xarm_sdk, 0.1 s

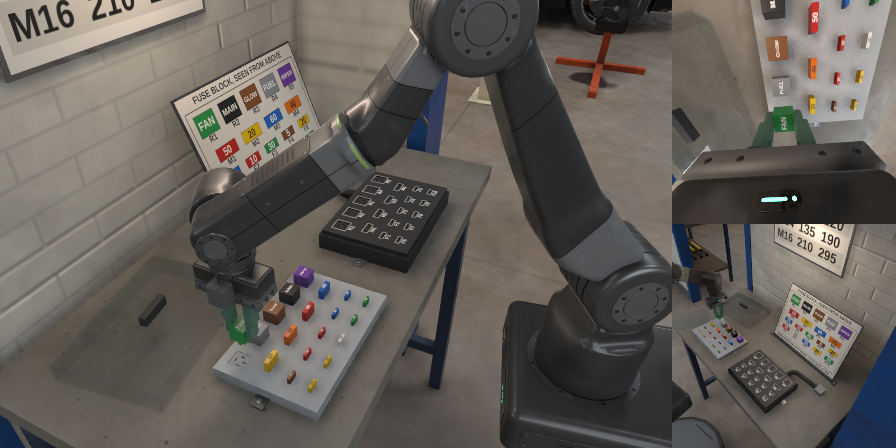R 576 125 63, 0 0 -100, -98 18 0, 27. Base. Camera 279 631 653, 23 -79 -58, -96 -27 -1
arm.set_servo_cartesian([575.9, 125.2, 62.6, -179.9, 0.1, -100.5])
arm.set_gripper_position(207)
base.move(0.0, 0.0, 0.0)

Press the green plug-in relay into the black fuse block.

arm.set_servo_cartesian([567.4, 80.2, 77.0, -180.0, 0.0, -100.5])
arm.set_gripper_position(0)
